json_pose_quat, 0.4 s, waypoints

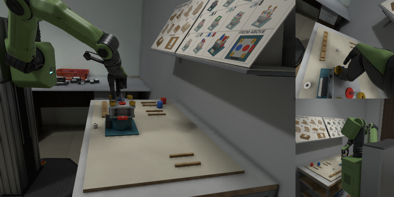R 503 -307 967, 3 -6 -100, 33 94 -5, 18, tips 14 23 125, 15 68 125, 6 44 74, -10 40 66. Base. Camera 554 -1061 1193, 11 95 -30, 99 -9 7
{"arm": {"position": [0.503, -0.307, 0.967], "rotation": [0.019, 0.168, 0.985, -0.029], "gripper": 0.018, "thumb": [0.014, 0.023, 0.125], "index": [0.015, 0.068, 0.125], "middle": [0.006, 0.044, 0.074], "ring": [-0.010, 0.040, 0.066]}, "base": [0.000, 0.000, 0.000]}

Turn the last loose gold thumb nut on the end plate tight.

{"arm": {"position": [0.473, -0.308, 0.966], "rotation": [-0.014, 0.108, 0.994, 0.014], "gripper": 0.016, "thumb": [0.017, 0.026, 0.124], "index": [0.015, 0.069, 0.125], "ring": [-0.010, 0.041, 0.065]}}
